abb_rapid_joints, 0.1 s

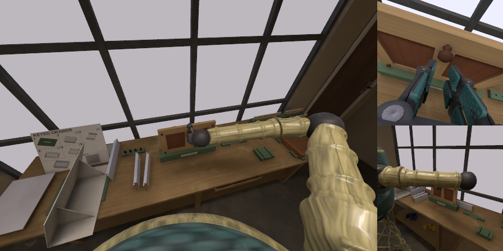R joints 88 45 77 130 33 73 88, 694 -65 1083, 70 13 -70, 18 -98 0, 25. Torso joints 813. Base. Head -5 41. Camera 135 -7 1670, 75 -6 -66, -8 -100 0
MoveAbsJ [88.0,44.7,76.5,129.8,32.6,72.6,87.8], vmax, fine, tool0;
g_MoveTo 24.9;
Set_torso [813.1];
Set_base [0.0,0.0,0.0];
Set_head [-4.5,40.9];

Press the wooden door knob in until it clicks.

MoveAbsJ [88.0,44.5,76.5,129.8,32.6,72.9,87.9], vmax, fine, tool0;
g_MoveTo 1.0;
Set_head [-4.7,41.0];
